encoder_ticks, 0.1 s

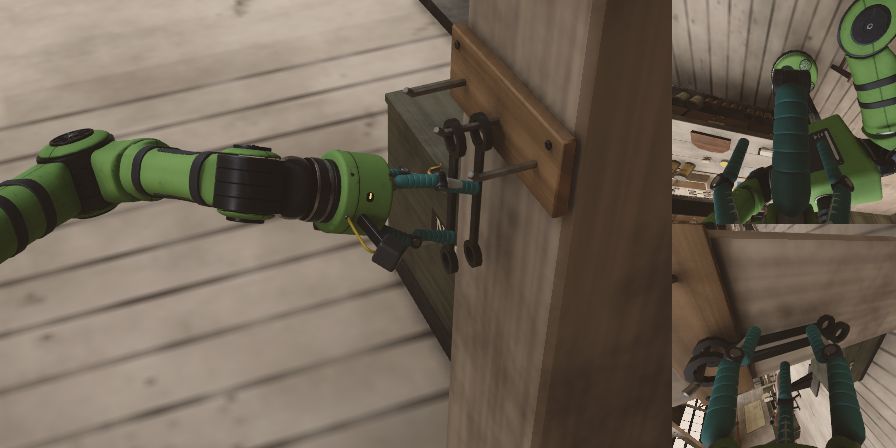R joints 76 -7 71 118 154 75 1, 464 -612 1283, 65 -66 -37, -58 -12 -80, 60. L joints 139 8 -90 78 137 -105 76, 349 -26 1429, 0 0 -100, 0 -100 0, 102. Torso joints 879. Camera -316 -883 1940, 68 36 -64, 43 -90 -4
2909,1970,2861,3389,3799,2898,2062,60,3631,2138,1022,2933,3611,854,2918,102,879

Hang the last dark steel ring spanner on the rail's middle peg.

2897,1925,2853,3504,3798,2960,2034,60,3632,2140,1022,2936,3612,854,2919,102,879
